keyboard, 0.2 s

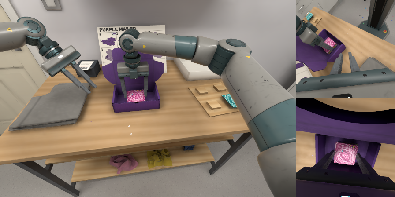R -63 414 484, 0 100 0, 99 0 12, 89. L -245 333 427, 56 81 -15, -53 22 -82, 25. Base. Camera 462, 0 68 74, 100 0 0

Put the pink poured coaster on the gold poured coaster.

R> f6 x10
